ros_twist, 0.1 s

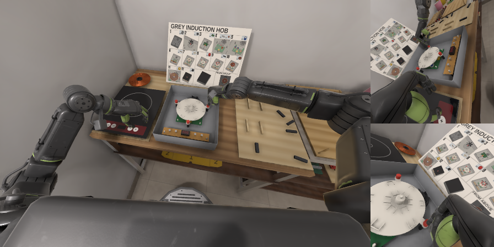R 568 -103 70, 4 13 -99, 92 38 9, 0, tips 21 44 80, 17 46 124, 6 44 74, -10 41 66, -22 39 59. L 398 223 108, 4 -1 -100, -59 81 -3, 37, tips 15 -21 124, 23 -73 125, 7 -72 125, -10 -40 66, -22 -39 60. Base. Head 3 55. Camera 93 4 550, 57 3 -82, 5 -100 0

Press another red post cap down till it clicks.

right_twist: {linear: {x: 0.005, y: -0.003, z: -0.024}, angular: {x: 0.00, y: 0.00, z: 0.00}}
right_gripper: {position: 0.000}
right_thumb: {thumb_x: 0.000, thumb_y: 0.000, thumb_z: 0.000}
right_index: {index_x: 0.000, index_y: 0.000, index_z: 0.000}
right_middle: {middle_x: 0.000, middle_y: 0.000, middle_z: 0.000}
right_ring: {ring_x: 0.000, ring_y: 0.000, ring_z: 0.000}
right_little: {little_x: 0.000, little_y: 0.000, little_z: 0.000}
left_twist: {linear: {x: 0.000, y: 0.000, z: 0.000}, angular: {x: 0.00, y: 0.00, z: 0.00}}
left_gripper: {position: 0.037}
left_thumb: {thumb_x: 0.000, thumb_y: 0.000, thumb_z: 0.000}
left_index: {index_x: 0.000, index_y: 0.000, index_z: 0.000}
left_middle: {middle_x: 0.000, middle_y: 0.000, middle_z: 0.000}
left_ring: {ring_x: 0.000, ring_y: 0.000, ring_z: 0.000}
left_little: {little_x: 0.000, little_y: 0.000, little_z: 0.000}
cmd_vel: {linear: {x: 0.000, y: 0.000}, angular: {z: 0.00}}
head: {pan: 0.00, tilt: 0.00}
